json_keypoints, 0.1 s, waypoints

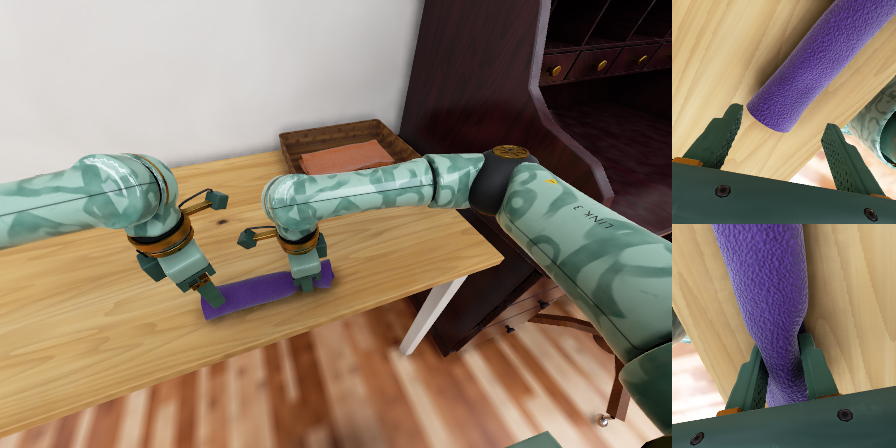R 479 -24 802, 0 1 -100, 100 6 0, 28. L 473 145 863, 0 -3 -100, -87 -48 2, 72. Base. Head -14 46. Camera 206 -20 1238, 68 -17 -72, -25 -97 0
{"right": {"points": [479.4, -24.7, 922.2, 455.0, -24.9, 802.3, 502.7, -22.1, 802.1]}, "left": {"points": [473.0, 149.0, 982.8, 432.5, 122.7, 863.7, 513.1, 167.3, 862.1]}, "base": [0.0, 0.0, 0.000], "head": [-0.250, 0.799]}

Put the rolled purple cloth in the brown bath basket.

{"right": {"points": [479.4, -25.7, 922.2, 455.1, -25.6, 802.4, 502.1, -22.6, 802.1]}, "left": {"points": [473.2, 118.3, 968.9, 425.2, 114.7, 848.5, 523.1, 121.0, 849.2]}, "base": [0.2, -0.2, 0.000], "head": [-0.248, 0.799]}
